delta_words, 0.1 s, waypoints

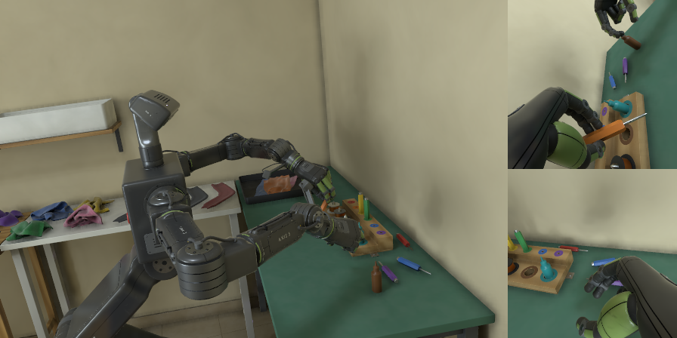R 169 541 1042, -3 77 63, 100 0 4, 35, tips 15 22 124, 24 72 126, 6 71 125, -10 40 66, -22 39 60. L 173 514 1296, 45 89 2, -52 25 82, 13, tips 15 -32 124, 24 -60 125, 6 -61 125, -10 -43 55, -22 -42 51. Base. Camera 663, -4 29 96, 99 12 0

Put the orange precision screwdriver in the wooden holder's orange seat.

R right 0 tipaway 0 open 1t500500500i500501500m500501500l501500499 L right 11 up 11 away 21 tipaway 4 cw 4 tipright 7 close 13t500492498i499504499m500504498r500500500l500500500 B500500500
